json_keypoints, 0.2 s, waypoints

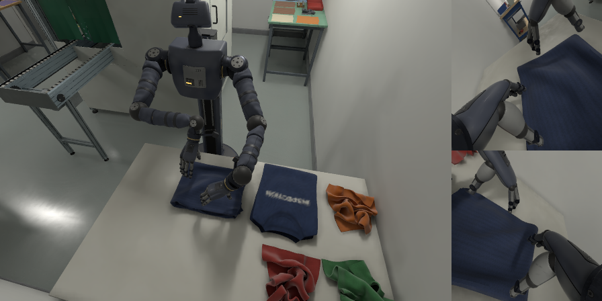R 525 101 912, 0 0 -100, 99 -12 0, 96, tips 15 -13 123, 21 106 124, 4 106 126, -12 107 121, -28 102 104. L 657 246 892, 0 0 -100, -22 98 0, 96, tips 15 12 123, 21 -105 124, 4 -106 125, -12 -107 122, -28 -104 102. Base. Camera 1119 396 1767, -64 -15 -75, -22 98 -1
{"right": {"points": [525.6, 100.7, 1032.3, 467.9, 107.7, 912.3, 583.0, 93.5, 912.2], "thumb": [14.8, -12.5, 122.8], "index": [21.1, 105.9, 124.1], "middle": [3.8, 106.4, 125.6], "ring": [-12.4, 107.0, 121.4], "little": [-27.5, 101.6, 103.7]}, "left": {"points": [656.5, 246.2, 1012.5, 643.9, 302.9, 892.6, 669.5, 189.8, 892.4], "thumb": [14.9, 12.0, 122.9], "index": [21.0, -105.5, 124.1], "middle": [4.1, -106.2, 125.4], "ring": [-12.1, -107.1, 121.7], "little": [-27.7, -103.9, 102.5]}, "base": [0.0, 0.0, 0.000]}

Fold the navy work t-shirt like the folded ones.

{"right": {"points": [533.3, 99.4, 1017.1, 475.7, 107.9, 897.2, 590.4, 90.7, 897.0], "thumb": [14.9, -12.6, 122.8], "index": [21.0, 106.0, 124.2], "middle": [3.9, 106.7, 125.8], "ring": [-12.4, 107.2, 121.3], "little": [-27.7, 104.2, 102.5]}, "left": {"points": [657.8, 241.4, 1000.3, 646.1, 298.4, 880.3, 669.7, 184.8, 880.2], "thumb": [14.9, 12.6, 122.8], "index": [20.9, -105.7, 124.0], "middle": [4.2, -106.5, 124.8], "ring": [-12.0, -107.2, 121.6], "little": [-27.6, -104.2, 102.5]}}
